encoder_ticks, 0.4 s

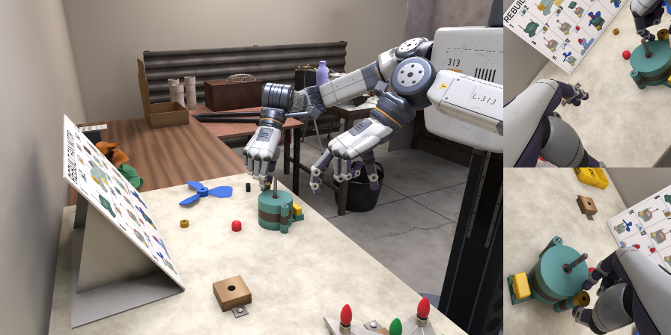R joints 53 43 -51 101 62 -68 3, 589 -154 85, 3 -1 -100, 74 67 2, 13, tips 15 28 125, 15 67 125, 7 44 74, -10 40 66, -21 39 60. L joints 80 39 -76 117 55 -80 57, 528 73 162, 0 0 -100, -94 34 0, 96, tips 15 11 123, 24 -104 125, 6 -104 125, -10 -40 66, -21 -39 60. Torso joints 666. Base. Camera 942 578 462, -36 -85 -38, -92 40 -2
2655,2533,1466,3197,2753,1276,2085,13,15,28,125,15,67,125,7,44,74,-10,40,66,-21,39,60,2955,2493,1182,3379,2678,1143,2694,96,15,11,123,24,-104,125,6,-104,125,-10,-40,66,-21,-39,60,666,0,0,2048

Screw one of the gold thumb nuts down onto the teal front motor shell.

2648,2534,1466,3214,2719,1271,2139,7,15,31,124,15,63,125,6,43,74,-10,40,66,-21,39,59,2955,2493,1182,3379,2678,1143,2694,96,15,11,123,24,-105,125,6,-104,125,-10,-40,66,-21,-39,60,666,0,0,2048
